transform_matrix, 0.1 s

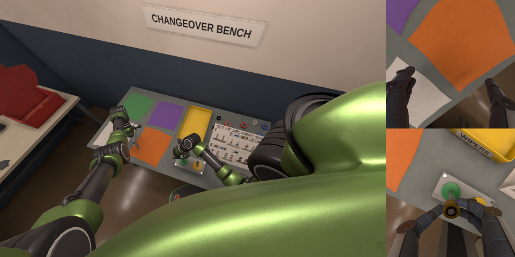R 339 -43 133, 0 0 -100, -10 -99 0, 22, tips 0 -20 145, 12 18 146, -12 20 146. L 600 221 124, 0 0 -100, -100 0 0, 126, tips 0 75 145, 12 -74 147, -12 -74 147. Base. Head -22 62. Camera 94 -24 981, 43 -18 -88, -37 -93 0
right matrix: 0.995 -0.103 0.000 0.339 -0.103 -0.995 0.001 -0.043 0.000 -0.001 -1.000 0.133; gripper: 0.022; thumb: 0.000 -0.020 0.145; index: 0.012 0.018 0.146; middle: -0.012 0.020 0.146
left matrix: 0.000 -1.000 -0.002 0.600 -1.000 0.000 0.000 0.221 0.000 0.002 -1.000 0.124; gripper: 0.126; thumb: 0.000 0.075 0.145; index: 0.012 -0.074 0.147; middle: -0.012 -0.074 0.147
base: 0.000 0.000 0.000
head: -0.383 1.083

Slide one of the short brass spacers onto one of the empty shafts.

right matrix: 0.995 -0.102 0.000 0.339 -0.102 -0.995 0.001 -0.043 0.000 -0.001 -1.000 0.124; gripper: 0.007; thumb: 0.000 -0.010 0.141; index: 0.012 0.011 0.144; middle: -0.012 0.009 0.142
left matrix: 0.000 -1.000 -0.003 0.600 -1.000 0.000 -0.001 0.220 0.001 0.003 -1.000 0.124
